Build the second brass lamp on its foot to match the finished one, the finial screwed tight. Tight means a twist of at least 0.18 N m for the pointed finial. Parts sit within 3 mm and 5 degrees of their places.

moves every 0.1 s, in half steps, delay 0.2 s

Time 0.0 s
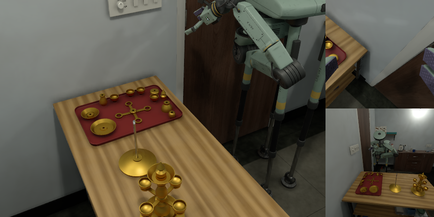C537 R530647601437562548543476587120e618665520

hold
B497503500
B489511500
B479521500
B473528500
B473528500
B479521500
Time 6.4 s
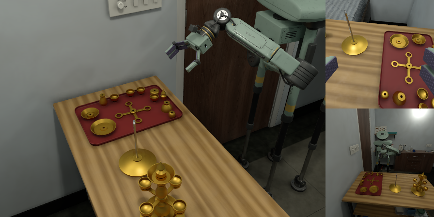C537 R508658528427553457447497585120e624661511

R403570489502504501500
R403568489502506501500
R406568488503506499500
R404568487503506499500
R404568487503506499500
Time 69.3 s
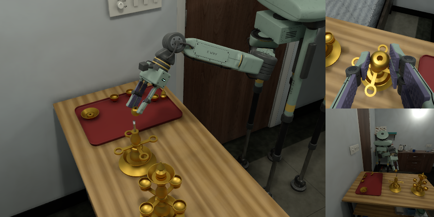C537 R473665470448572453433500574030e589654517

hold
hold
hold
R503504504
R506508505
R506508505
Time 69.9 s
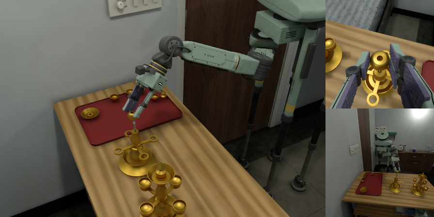C537 R472665467448571452433500574030e585655518

R504508502
R499508502
R500508500
R500508500
R500510500
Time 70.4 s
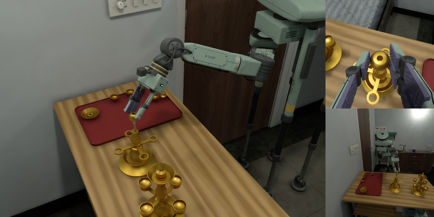C537 R473667468448571452433500574030e587655517

R500512500
R500512500
R501510498
R500510500
R500508500
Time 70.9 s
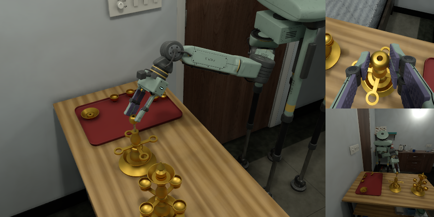C537 R472670468448571452433500574030e587657517

R500506500
hold
hold
hold
R502514501
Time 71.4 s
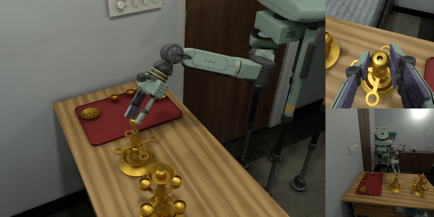C537 R472672467448571452433500574030e588658516

R502526501
R500534500
R499530502
R500522500
R501516498500500500515
R500508500
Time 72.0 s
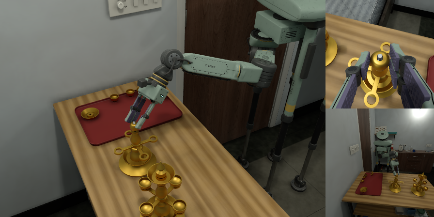C537 R472678468448571452433500574030e589661515

hold
hold
hold
hold
hold
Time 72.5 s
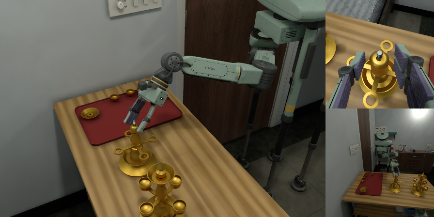C537 R472680467448571452433500574046e590662514

hold
R508486506
R516474517
R520476532500502500500
R520488550502504501507
R521504572501508503500
R523512595500510504500
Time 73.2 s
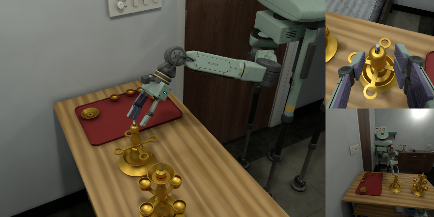C537 R476677472448571453433500574046e593659514

R525520610500512504500
R524524616500512504500
R522526615500514504500
R520528614499516506500
R521530612501518507500
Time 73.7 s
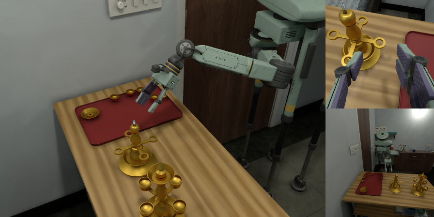C537 R482680498440568457440498580053e605660512

R520534610500518509500
R522534615498518508500
R522534615499514506500
R520532614500510504500
R520530612498510504500
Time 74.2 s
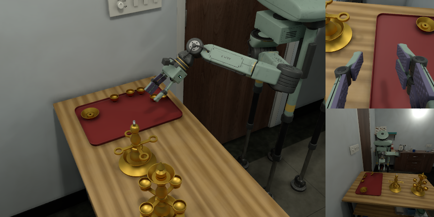C537 R488688527430563466453496588053e612664510

R520532616498510504500
R521532612498508504500
R519532607498508504500e453494506
R515530598498508504500e450490507
R509526573498506504500
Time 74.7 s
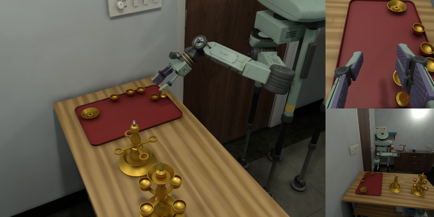C537 R494696555425559470460495592053e606665510

R503522544
R501514521502502501500
hold
R500500500
hold
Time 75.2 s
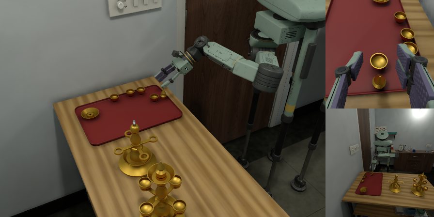C537 R496702569422557473464495593053e596664512

R498502499
R493514497
R485528495
R474546490
R469556487
R472554489
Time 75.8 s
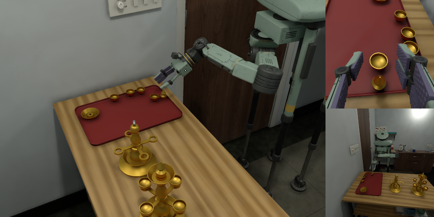C537 R494704568422557473464495593053e595666512

R479540492
R487528496
R490518497
hold
R498502499
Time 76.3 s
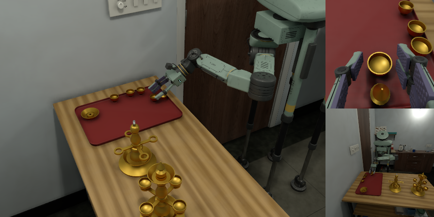C537 R488716566422557473464495593053e591674512

hold
R500500500500500500475
hold
hold
hold
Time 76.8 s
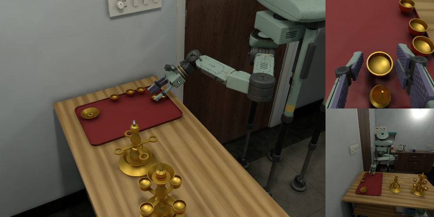C537 R487717566422557473464494593050e591674512

hold
hold
hold
hold
hold
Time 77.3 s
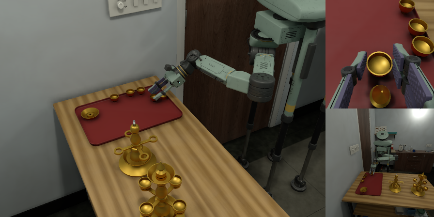C537 R487717566422557473464494593040e591674512

hold
R500484500e501482503
R500466496
R500454473500496500500
R499452446501492498500
R501446420501488498500
R499440404501484498500
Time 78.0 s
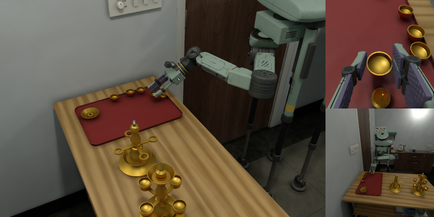C537 R487711564423557473463495593040e592670512

R499440400500482500500e547468500
R499444395500478500500
R501456392498476499500
R501470387498476499500
R502480381499480502500
